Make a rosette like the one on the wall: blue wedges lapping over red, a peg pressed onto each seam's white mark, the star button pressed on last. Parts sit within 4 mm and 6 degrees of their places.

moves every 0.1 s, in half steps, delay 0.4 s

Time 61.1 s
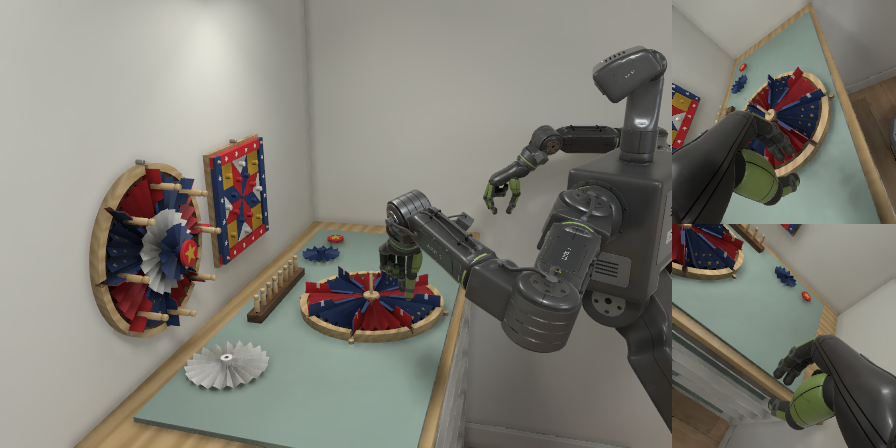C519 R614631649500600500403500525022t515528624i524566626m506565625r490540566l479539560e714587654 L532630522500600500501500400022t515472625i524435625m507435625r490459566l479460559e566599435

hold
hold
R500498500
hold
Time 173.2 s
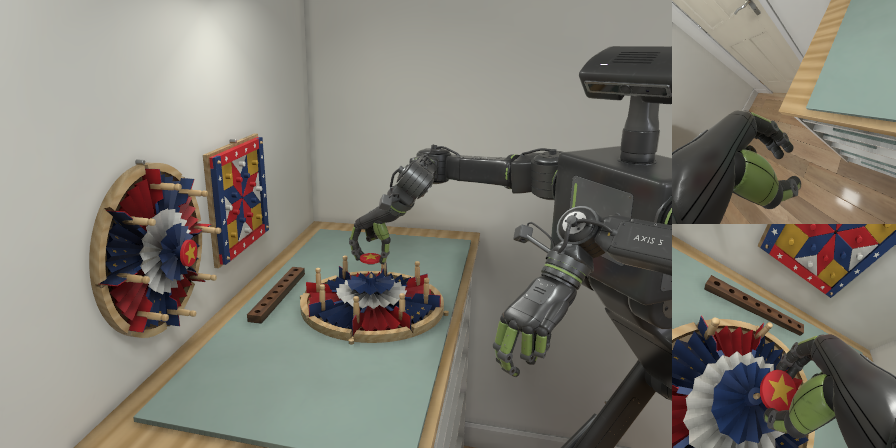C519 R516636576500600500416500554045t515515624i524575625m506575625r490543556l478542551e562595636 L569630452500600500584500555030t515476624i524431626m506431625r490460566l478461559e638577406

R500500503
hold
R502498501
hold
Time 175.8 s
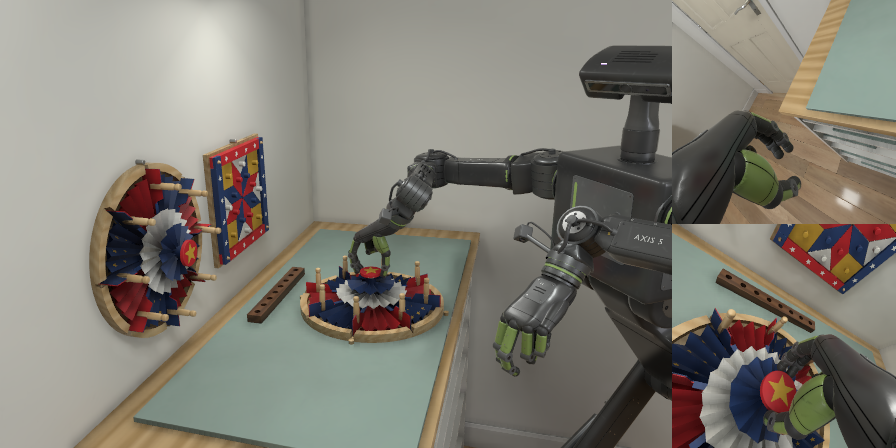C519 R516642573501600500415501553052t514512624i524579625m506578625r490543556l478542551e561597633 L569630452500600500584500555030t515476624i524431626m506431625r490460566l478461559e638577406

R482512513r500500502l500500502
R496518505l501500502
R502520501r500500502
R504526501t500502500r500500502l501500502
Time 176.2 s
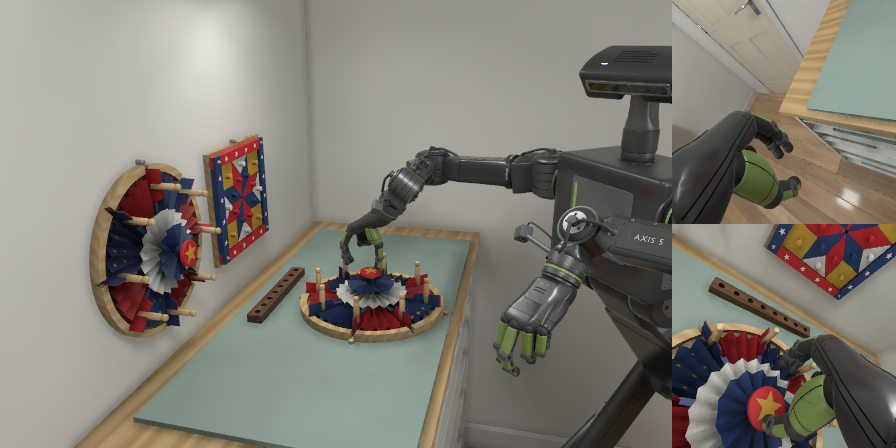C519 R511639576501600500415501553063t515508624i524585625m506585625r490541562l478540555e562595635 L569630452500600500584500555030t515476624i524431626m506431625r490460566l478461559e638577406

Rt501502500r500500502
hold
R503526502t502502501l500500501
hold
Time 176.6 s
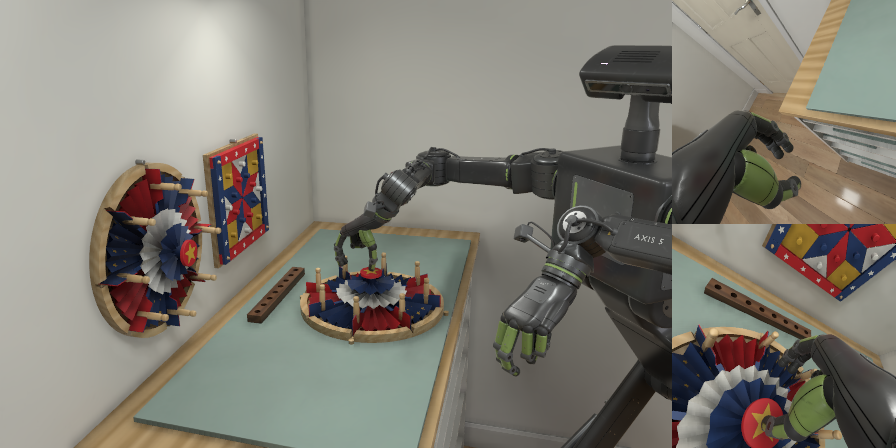C519 R508641578500600499415501553064t514507624i524585625m506585625r490541564l479539558e562596635 L569630452500600500584500555030t515476624i524431626m506431625r490460566l478461559e638577406

R504520501
R504500501
R505474497506498502500t502503501
R508446471505488504500e485476483
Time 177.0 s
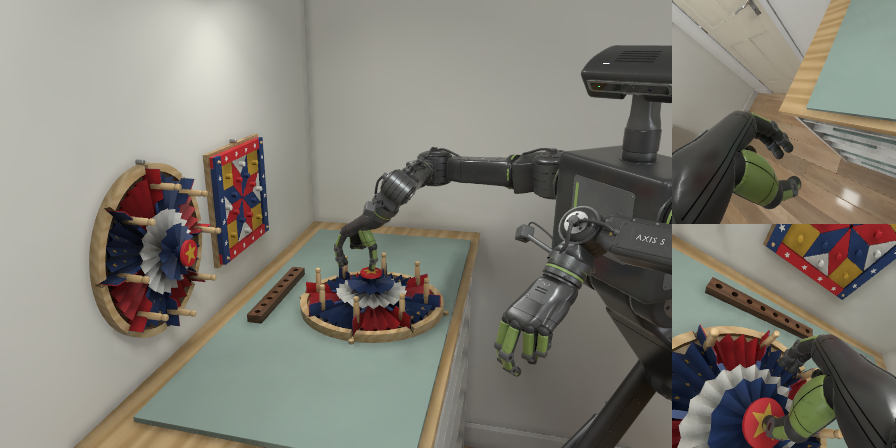C519 R508641578501600497415503553063t514507624i524585625m506585625r490541565l479539559e562596636 L569630452500600500584500555030t515476624i524431626m506431625r490460566l478461559e638577406

R517434440502476504500t500499500
R527446409500470503500
R529464393500470500500t499498499
R527470389500470500500
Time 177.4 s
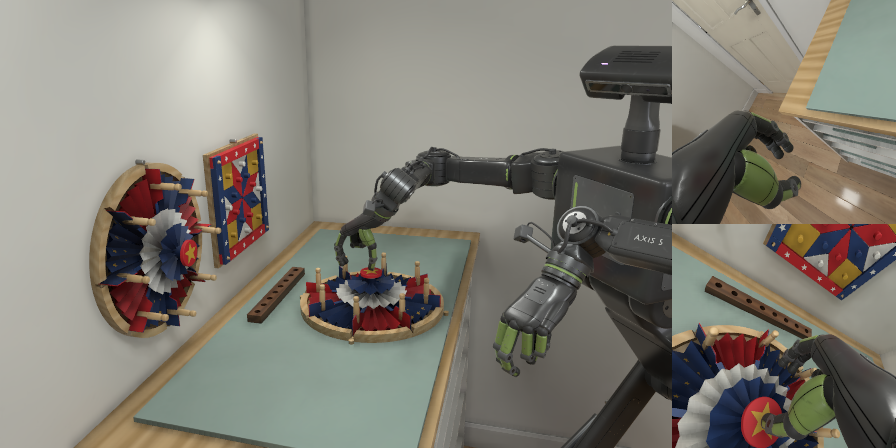C519 R508639578502600499415503552061t516509625i524585625m506585625r490541566l478539560e562596635 L569630452500600500584500555030t515476624i524431626m506431625r490460566l478461559e638577406

R524470393500470500500e465482429 Le501500498
R522474415500474500500e475484442
R517478440499478502500e486490460
R511488467499486502500e494492482
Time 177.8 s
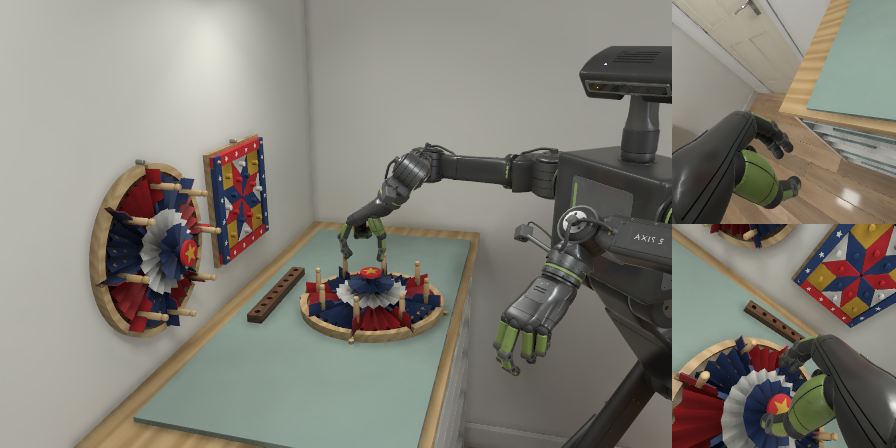C519 R513628560501600500406501534062t516509625i524585625m506585625r490541566l478539560e555592625 L569630452500600500584500555030t515476624i524431626m506431625r490460566l478461559e638577406

R505496494498494499500e500498497
hold
hold
hold
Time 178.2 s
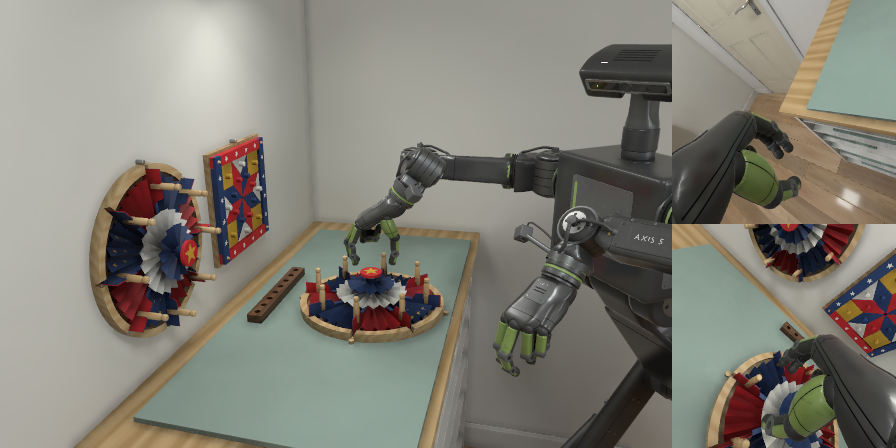C519 R517622540501600501401501514062t515508624i524585625m506585625r490541566l478539560e549588612 L569630452500600500584500555030t515476624i524431626m506431625r490460566l478461559e638576406

hold
hold
R502498501
hold
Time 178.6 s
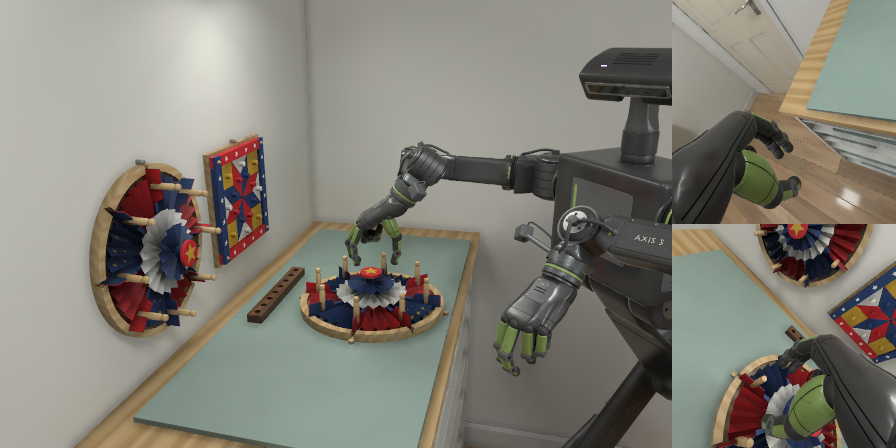C519 R517622539501600500401501511062t515508624i524585625m506585625r490541566l478539560e549588612 L569630452500600500584500555030t515476624i524431626m506431625r490460566l478461559e639577406

hold
hold
hold
hold
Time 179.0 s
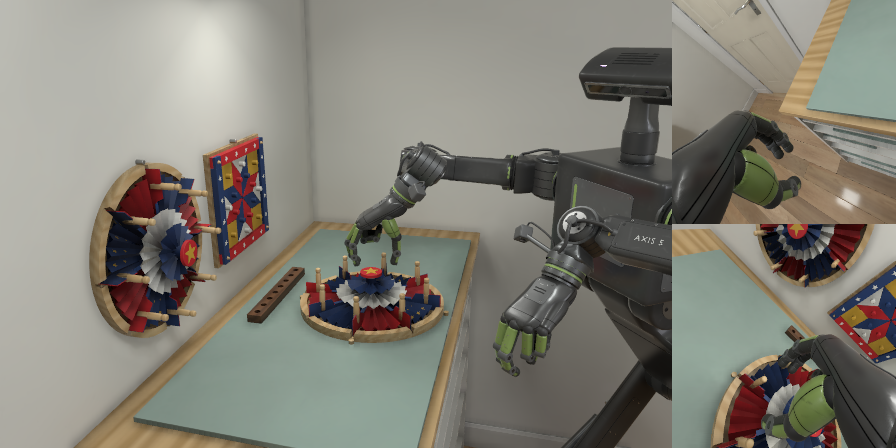C519 R517622539501600500401501512062t515508624i524585625m506585625r490541566l478539560e549588612 L569630452500600500584500555030t515476624i524431626m506431625r490460566l478461559e639577406

hold
hold
hold
hold
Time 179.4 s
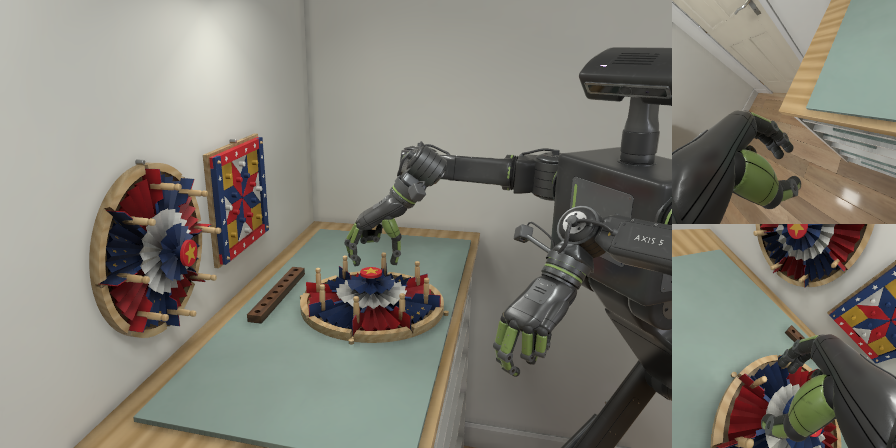C519 R517622539501600500401501512062t515508624i524585625m506585625r490541566l478539560e549588612 L569630452500600500584500555030t515476624i524431626m506431625r490460566l478461559e639577406

done
